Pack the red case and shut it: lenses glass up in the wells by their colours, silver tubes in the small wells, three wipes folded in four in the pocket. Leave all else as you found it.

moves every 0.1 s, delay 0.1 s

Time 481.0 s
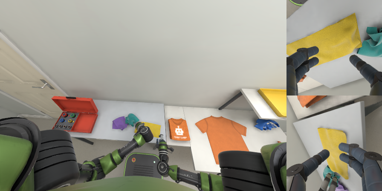C554 R532713295498576565478563426018t500482645i512517647m488517647e602641225 L498713318510596525422492562059t500538645i512462647m488463647e436655243

L515511508491484502500
L515511508490484502500
L515512507490484502500
L515512507491484502500
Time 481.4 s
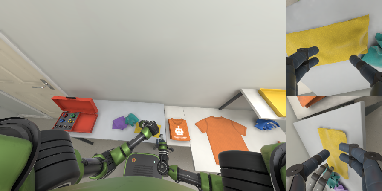C554 R532713295498576565478563426018t500482645i512517647m488517647e602641224 L504718320504599514411497546059t500538645i512462647m488463647e449655253

L514512507491484502500
L512511506491484502500
L511512505491484502500
L509513504494487502500
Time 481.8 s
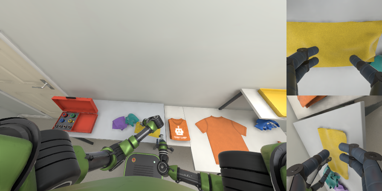C554 R532713295498576565478563426018t500482645i512517647m488517647e602641224 L508722323499600504404498527059t500538645i512462647m488463647e460653262

L506515503497491503500
L503514501499494503500
L501511500
L500506499500498501500
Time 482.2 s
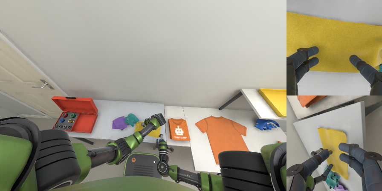C554 R530710294499576565478563426018t500482645i512517647m488517647e599638223 L508725323495600501402495518059t500538645i512462647m488463647e463648266

hold
hold
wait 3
L498500499
hold
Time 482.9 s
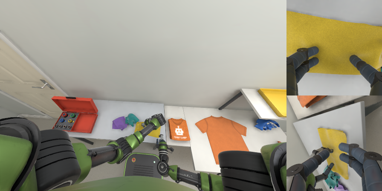C554 R532713295498576565478563426018t500482645i512517647m488517647e602641224 L510728323495600500402495517059t500538645i512462647m488463647e466651267

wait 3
L499500499
L499501499
L499503499
L499504499
